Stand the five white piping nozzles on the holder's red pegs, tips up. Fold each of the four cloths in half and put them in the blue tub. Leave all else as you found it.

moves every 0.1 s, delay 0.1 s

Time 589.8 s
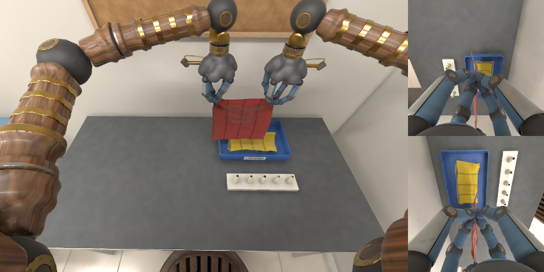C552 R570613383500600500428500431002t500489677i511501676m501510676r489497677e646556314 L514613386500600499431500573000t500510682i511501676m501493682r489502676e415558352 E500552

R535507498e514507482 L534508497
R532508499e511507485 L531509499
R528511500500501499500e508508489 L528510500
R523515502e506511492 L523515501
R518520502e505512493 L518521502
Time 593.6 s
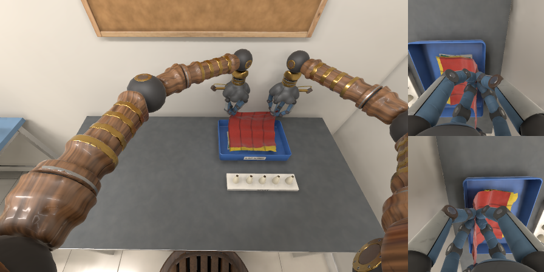C552 R594663416500600500427500432002t500489677i511501676m501510676r489497677e637584321 L538663419500600500432500573000t500510682i511501676m501493682r489502676e458581351 E500552

hold
hold
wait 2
R499500497 L499500497
R498501496501500500500 L499501495501500500500
R498502494 L498502493502500500500
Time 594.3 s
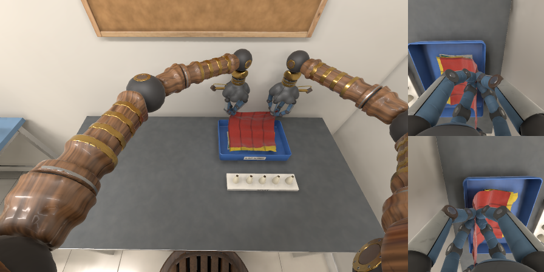C552 R594663416500600500427500432002t500489677i511501676m501510676r489497677e637584320 L538663419500600500432500573000t500510682i511501676m501493682r489502676e458581352 E500552

R499503491502499500500 L498503491502500500500
R499504489503499500500 L499505487502500500500
R499506487503500500500e508504490 L499507485503500500500
R499508485504500500500 L498509484504500499500
R498510485505500500500 L499511483504500499500
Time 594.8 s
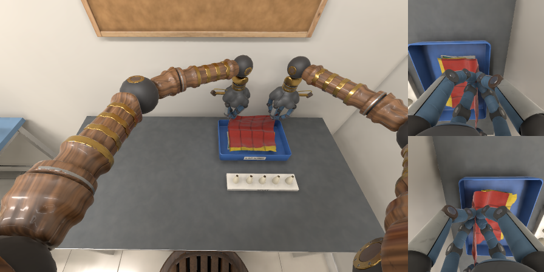C552 R593666412500600504427503431002t500489677i511501676m501510676r489497677e641586316 L538666414500600505431496573000t500510682i511501676m501493682r489502676e452583352 E500552

R498512484505500501500 L498513483504500500500e491506499
R499513484504500501500 L499514483505500500500r523498484e492506499
R499513485504500500500 L499514484505500500500e494508499
R499513486504500500500 L499516484504500500500e495509498
R499515487505500500500 L499516486504500499500
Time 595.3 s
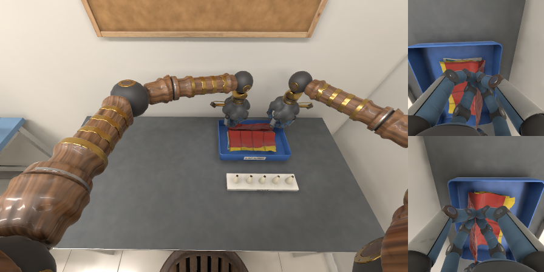C552 R593673404500599513427509432002t500489676i511501676m501510677r489497677e647592306 L538674406500599514431490572000t500510682i511501676m501493682r489502676e444586352 E500552

R498515487505500500500 L498516486504500499500
R498515488504500500500 L499516486504500500500
R498515489503500499500 L499516487503500500500
R499514490503500499500 L499514489503500500500
R499512491503500500500 L498513490503500500500
